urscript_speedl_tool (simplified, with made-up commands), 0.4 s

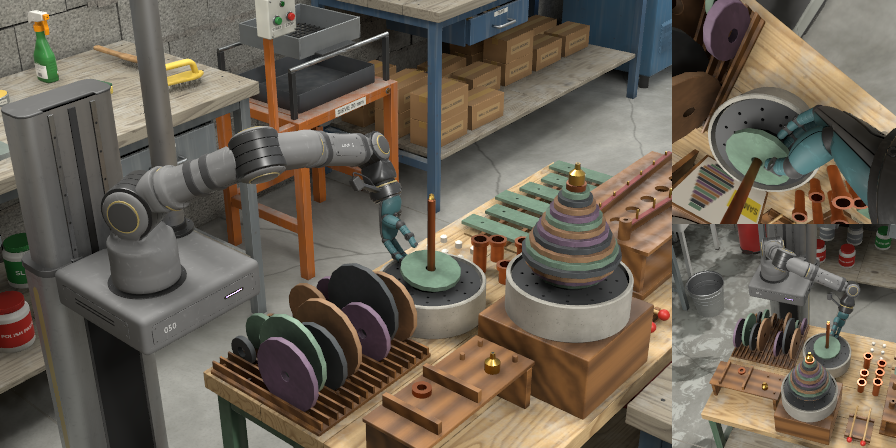R 106 983 1725, 54 31 -78, -19 95 24, 30, tips 12 18 105, 17 62 105, 3 58 105. Base. Camera 1089, -2 47 88, 100 4 0

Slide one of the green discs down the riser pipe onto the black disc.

speedl(in_tool([0.025, -0.049, -0.066, -0.10, 0.34, 0.12]), a=5)
rq_move(150)
set_thumb([0.000, 0.000, 0.000])
set_index([0.001, -0.011, 0.003])
set_middle([0.001, -0.001, 0.001])
set_base([0.000, 0.000, 0.000])
